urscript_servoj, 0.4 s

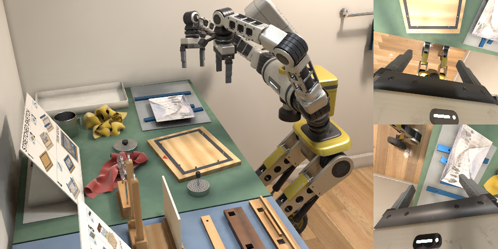R joints 101 82 -68 101 -64 111 -95, 352 -378 177, 6 31 -95, 82 53 23, 110. L joints 152 19 -111 88 -33 97 -118, 337 57 294, 0 0 -100, 0 -100 0, 110. Torso joints 226. Base. Camera 797 1600 933, -18 -87 -47, -98 22 -3
servoj([1.7708, 1.4319, -1.1897, 1.7632, -1.1248, 1.9368, -1.6591]) # right
rq_move(0) # right
servoj([2.6516, 0.3283, -1.9379, 1.5358, -0.5774, 1.6971, -2.0679]) # left
rq_move(0) # left
set_torso([0.226])
set_base([0.000, 0.000, 0.0000])

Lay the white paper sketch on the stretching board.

servoj([1.9297, 1.3150, -1.4160, 1.7814, -1.2287, 1.9474, -1.5561]) # right
servoj([2.6523, 0.3277, -1.9373, 1.5335, -0.5766, 1.6989, -2.0688]) # left
